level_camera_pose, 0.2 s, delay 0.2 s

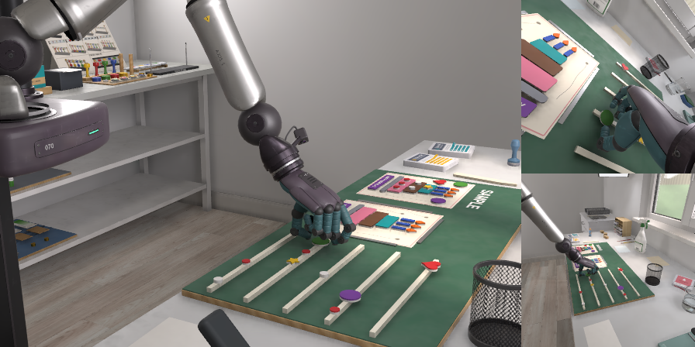R 100 447 1101, 0 100 0, 85 0 -52, 24, tips 16 20 106, 16 74 108, 6 43 74, -10 40 66, -22 39 59. Camera 1216, 0 28 96, 100 1 0
R525612525500600500585500448024t500500500i500500500m500500500r500500500l500500500

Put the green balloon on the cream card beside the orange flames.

R525612525500600500585500447019t501503500i501495500m500500499
